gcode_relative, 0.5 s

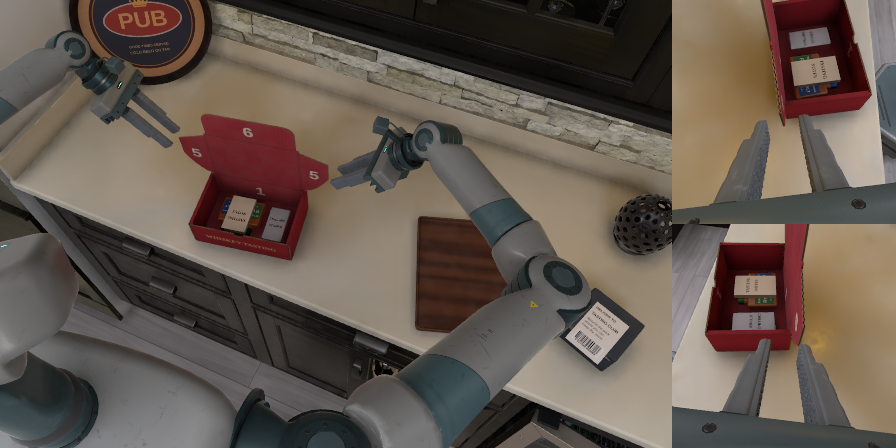R 690 -97 195, 5 70 -71, 99 -12 -5, 29. L 701 306 196, 2 -59 -80, -100 -4 1, 33. Base. Camera 14 -276 1151, 50 14 -85, 26 -96 -1

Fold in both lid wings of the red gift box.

T1 G91 G1 X18.0 Y7.4 Z-8.1 A2.1 B-1.5 C5.4 S32.2
T2 G91 G1 X0.3 Y1.1 Z-0.4
